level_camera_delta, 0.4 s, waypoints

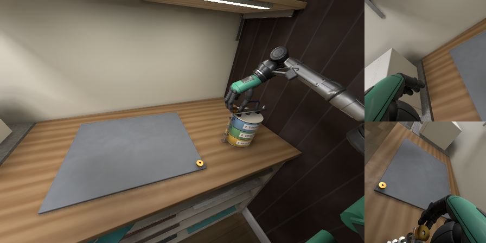R 240 263 468, 0 100 0, -100 0 -3, 24, tips 15 26 124, 24 65 125, 7 65 125, -10 40 66, -21 39 59. L -437 147 116, 0 100 0, 52 0 -85, 96, tips 15 12 123, 21 -106 124, 4 -106 125, -13 -107 122, -28 -104 102. Base. Camera 460, 3 59 81, 100 -5 0

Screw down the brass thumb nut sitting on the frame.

R500500500500569500495t501505500i500496500m500499500l501500500 L500500500501501500500 B500500500
